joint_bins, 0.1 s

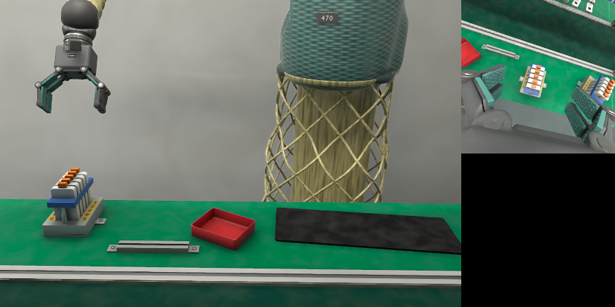R joints 91 80 77 112 77 45 14, 731 -456 1001, 53 22 -82, 38 -92 0, 112. Torso joints 747. Base. Camera 1420 215 1257, -86 -36 -37, -38 92 0

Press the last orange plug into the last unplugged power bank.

done
